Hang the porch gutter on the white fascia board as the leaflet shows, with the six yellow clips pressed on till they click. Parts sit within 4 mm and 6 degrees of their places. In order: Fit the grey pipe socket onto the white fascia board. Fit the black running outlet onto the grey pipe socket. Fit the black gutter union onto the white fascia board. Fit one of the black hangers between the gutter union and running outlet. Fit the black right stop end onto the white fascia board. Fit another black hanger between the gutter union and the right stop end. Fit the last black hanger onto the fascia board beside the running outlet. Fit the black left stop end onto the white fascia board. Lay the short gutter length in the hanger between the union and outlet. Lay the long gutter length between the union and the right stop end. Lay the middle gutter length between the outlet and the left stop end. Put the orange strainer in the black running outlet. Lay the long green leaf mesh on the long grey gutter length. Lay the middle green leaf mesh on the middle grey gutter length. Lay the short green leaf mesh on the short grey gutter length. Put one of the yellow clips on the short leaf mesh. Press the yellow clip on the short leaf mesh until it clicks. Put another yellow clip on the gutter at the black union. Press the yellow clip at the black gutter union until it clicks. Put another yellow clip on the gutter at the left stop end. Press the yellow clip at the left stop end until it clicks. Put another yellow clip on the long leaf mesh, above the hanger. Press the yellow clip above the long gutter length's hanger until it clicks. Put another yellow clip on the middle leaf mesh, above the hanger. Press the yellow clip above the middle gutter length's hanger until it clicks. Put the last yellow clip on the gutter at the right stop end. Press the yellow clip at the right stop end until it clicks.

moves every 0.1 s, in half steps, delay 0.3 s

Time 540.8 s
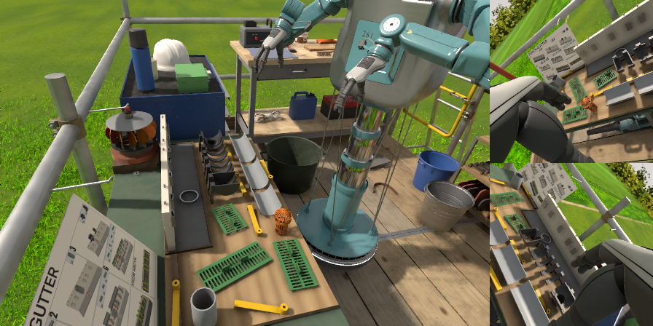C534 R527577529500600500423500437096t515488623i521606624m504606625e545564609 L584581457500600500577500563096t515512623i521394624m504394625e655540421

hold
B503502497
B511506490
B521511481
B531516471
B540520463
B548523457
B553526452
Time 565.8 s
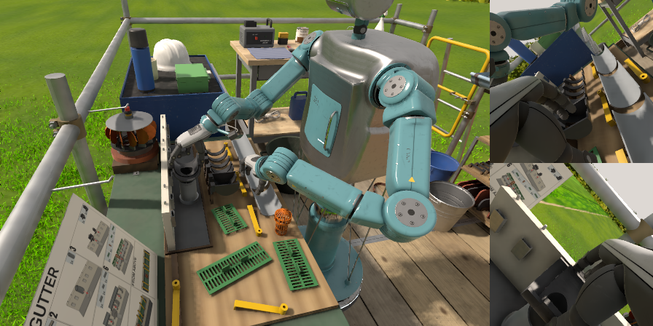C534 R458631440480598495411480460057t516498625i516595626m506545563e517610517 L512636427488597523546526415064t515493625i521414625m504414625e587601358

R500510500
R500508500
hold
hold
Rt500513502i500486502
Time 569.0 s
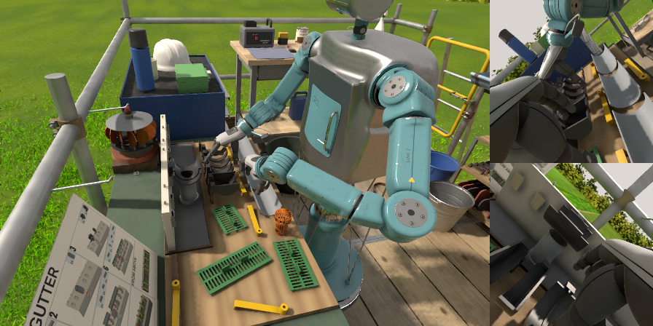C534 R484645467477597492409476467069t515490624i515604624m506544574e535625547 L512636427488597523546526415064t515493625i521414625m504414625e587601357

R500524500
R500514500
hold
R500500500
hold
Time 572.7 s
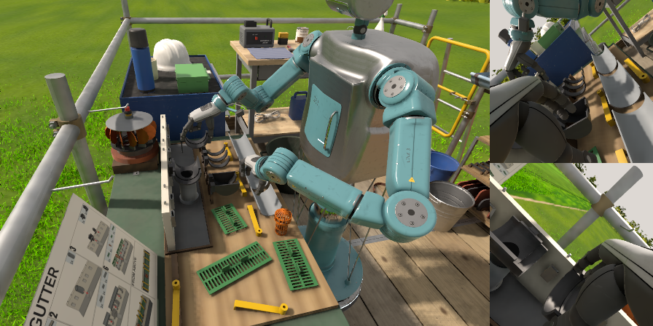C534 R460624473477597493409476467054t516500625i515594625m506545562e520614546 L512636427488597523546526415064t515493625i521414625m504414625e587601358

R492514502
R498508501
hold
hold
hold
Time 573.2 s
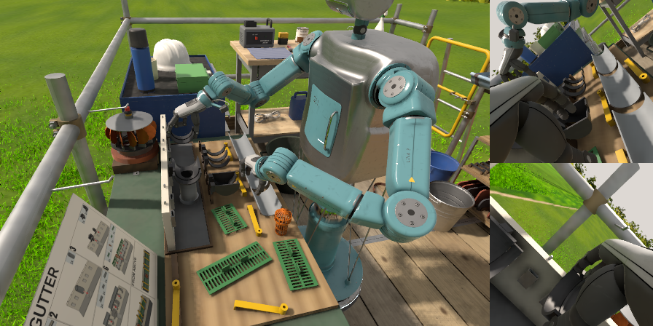C534 R449624476476597493409475467054t516500625i515594625m506545562e516611546 L512636427488597523546526415064t515493625i521414625m504414625e587601358

R502502499
R502504499500502500500
R502508499
R502510499
R500512500
R500510500
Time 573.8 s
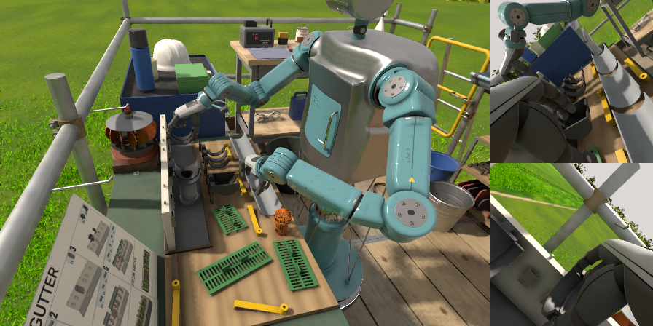C534 R449624476476597493409475467054t516500625i515594625m506545562e516612546 L512636427488597523546526415064t515493625i521414625m504414625e587601358

R500510500
R500512500
R500512500
R500512500
R500512500
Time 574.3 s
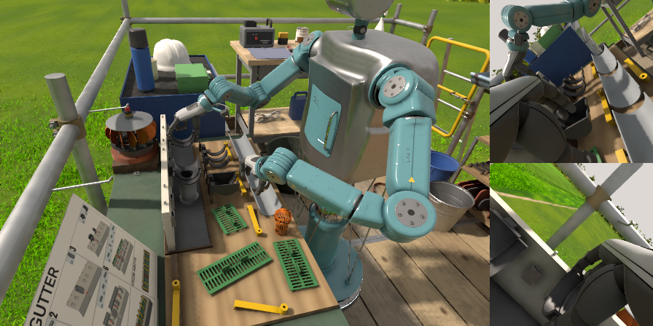C534 R449627476476597493409475468054t516500625i515594625m506545562e518613546 L512636427488597523546526415064t515493625i521414625m504414625e587601358

R500512500
R500512500
R500510500
R502510499
R502512499
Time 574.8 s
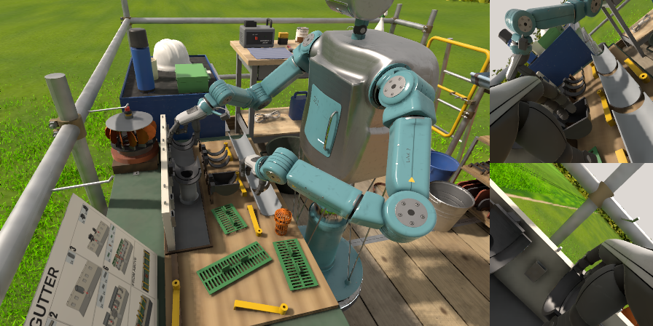C534 R449630476476597493409475468054t516500625i515594625m506545562e519614546 L512636427488597523546526415064t515493625i521414625m504414625e587601358

R500512500
R500512500
R500512500
R500510500
R500506500
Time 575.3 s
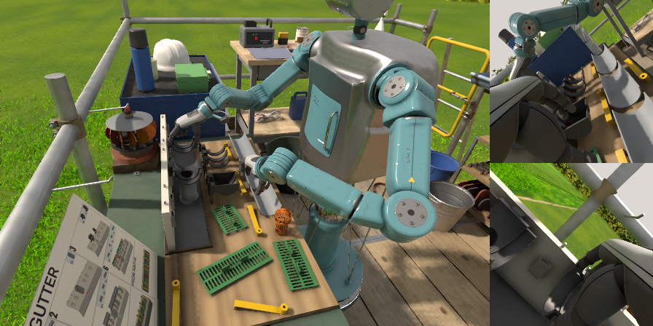C534 R449633476476597493409475468054t516500625i515594625m506545562e520615547 L512636427488597523546526415064t515493625i521414625m504414625e587601358

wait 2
Rt500512501i501484501
Rt500503501i500496501
Rt500499500i500501500
R502502499t500499500i500501500
Rt500499500i500501500
R500500500t500498500i500501500
Rt500497500i500502500
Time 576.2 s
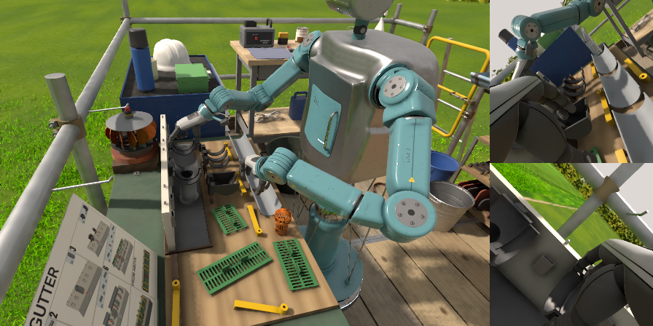C534 R449635476476597493409475468058t516498625i515597625m506545562e521615547 L512636427488597523546526415064t515493625i521414625m504414625e587601358

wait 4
R500500500t500501501i500500501
hold
R501500502i500501500
R501494502t500503501
R500470500
R500446500
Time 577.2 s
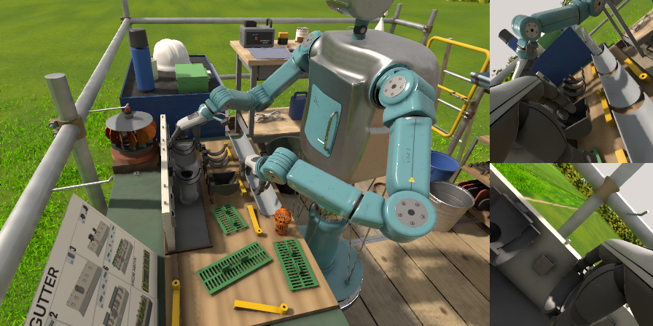C534 R450635476476597493409475468064t516493625i515600626m506545562e521615547 L512636427488597523546526415064t515493625i521414625m504414625e587601358

R502440499
R500448500
R500470500t500499500m500500502e484484499
R500490500m500499506
Rt500498499m500498507
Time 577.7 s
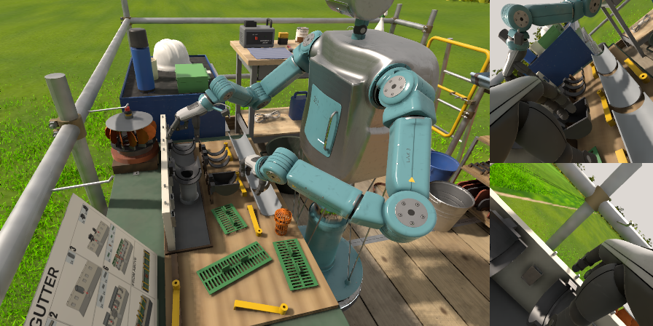C534 R450625476476597493409475468061t516496625i515600625m506545562e518613546 L512636427488597523546526415064t515493625i521414625m504414625e587601358

Rm500499507
Rt500497499i500499500m500500507
R500490500502494499500t499503500i499494500
R500472500506482499500t499510500i499488500
R500456500508472498500t500512500i500489500
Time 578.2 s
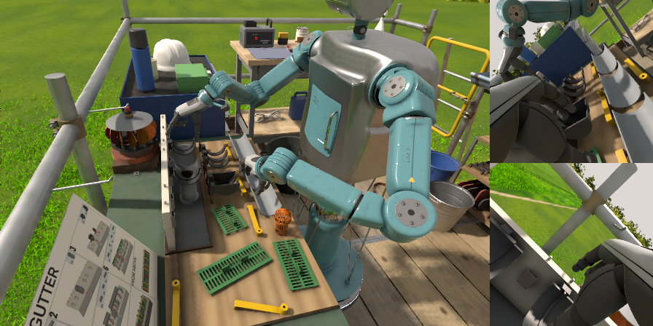C534 R450622476476597493409475468062t516494625i515600625m506543571e516611546 L512636427488597523546526415064t515493625i521414625m504414625e587601358

R503450501510468498500t500510500i500490500
R505446502511466499500t500510500i500489500
R507444501511464499500t500510500i500489500
R512446503509464500500t500509500i500489500
R520452506510464502500t500509500
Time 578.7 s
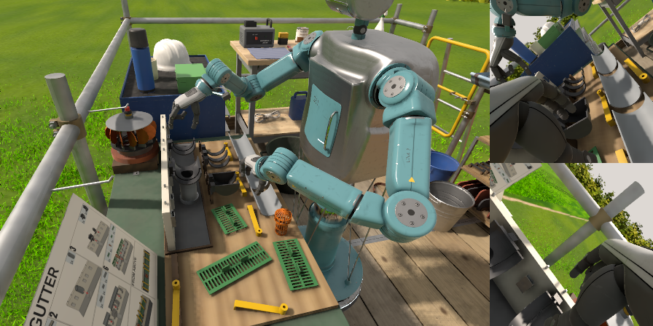C534 R450613476478598495417479448043t515506625i515585626m506543575e512606548 L512636427488597523546526415064t515493625i521414625m504414625e587601358

R532472507510464502500t500509500i500494500
R539500508512464501500t500499500
R540526510510464502500t500504499i501490499m500500499
R535542508511464504500i500498500m500500499
R530548508509464505500t500506499i500496499
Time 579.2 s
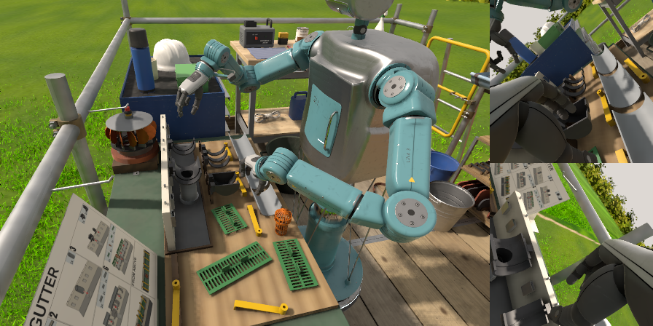C534 R456602477478598497439484422022t515520625i515572626m506543575e507597552 L512636427488597523546526415064t515493625i521414625m504414625e587601358

R525550506509464505500t501512498i501491497m500500498
R522552505509464505500t500502500i500502500m500500501
R520552504509464505500
R518554505508464507500
R515554504506464508500
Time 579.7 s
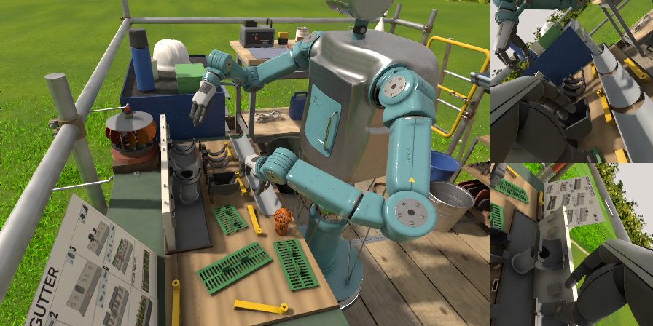C534 R464614479475597498469490405009t516528623i516562624m506543573e511600560 L512636427488597523546526415064t515493625i521414625m504414625e587601358

R515554504506464508500
R512554503506464508500
R508552503506466508500
R506548504506470508500
R504540503503476507500
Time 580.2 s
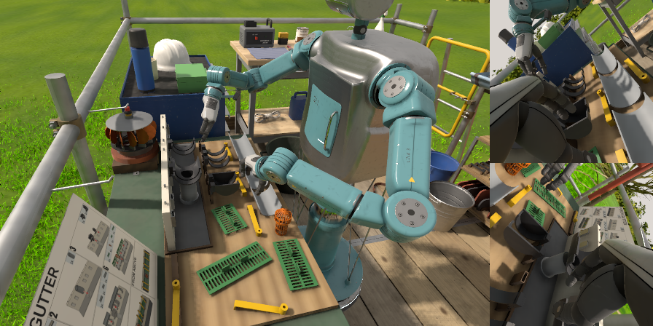C534 R469628480469595495502496400016t515525624i516568625m506543575e515602564 L512636427488597523546526415064t515493625i521414625m504414625e587601358

R503534501502484504500
R500520500501492502500
R500508500
hold
hold
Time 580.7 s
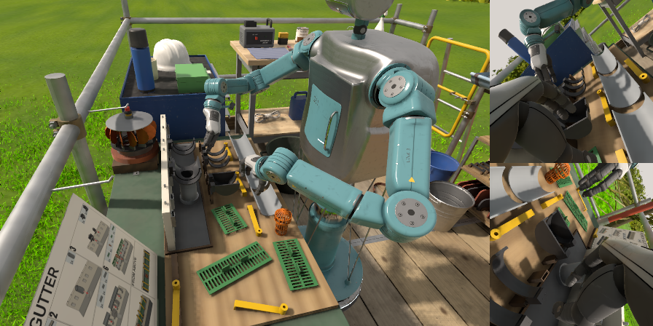C534 R470639480465593491524500403016t515525624i516568625m506543575e517604565 L512636427488597523546526415064t515493625i521414625m504414625e587601358

R500516500
R501532502
R501540502
R500538500
R500534500
R500526500
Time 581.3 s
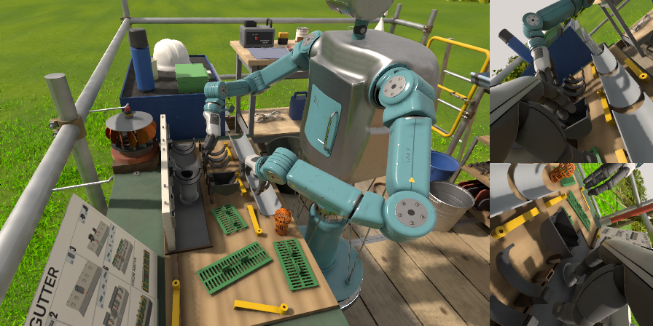C534 R470642481465593491525500403016t515525624i516568625m506543575e518605565 L512636427488597523546526415064t515493625i521414625m504414625e587601358

R500514500
hold
hold
hold
R498500501t500503500i500496500
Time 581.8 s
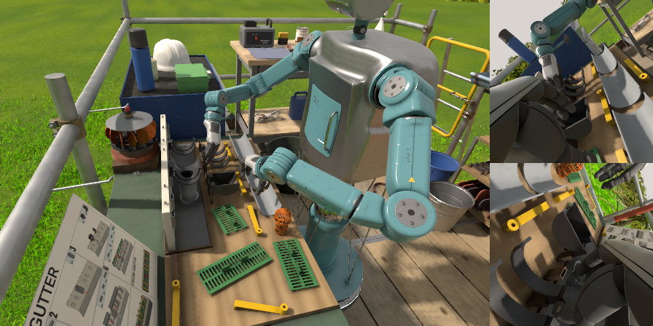C534 R470650481465593491525500403016t515525624i516568625m506543575e520608564 L512636427488597523546526415064t515493625i521414625m504414625e587601358

R498502501
Rt500503500i500495500
Rt500503500i500495500
Ri500495500
Rt500503501i500499500
Rt500499500i500499499
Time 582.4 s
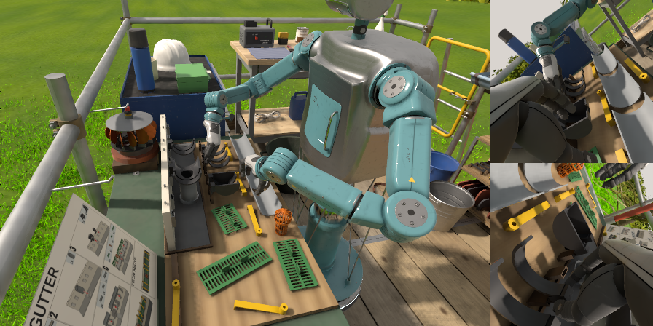C534 R470651481465593491525500403010t515528624i516564625m506543575e520608564 L512636427488597523546526415064t515493625i521414625m504414625e587601358

Rt500505499i501492498m500500499
Rt501512496i502485495m500500497
Rt501517495i503482494
Rm500500497
Rt501517495i503483494m500500497
Rm500500497
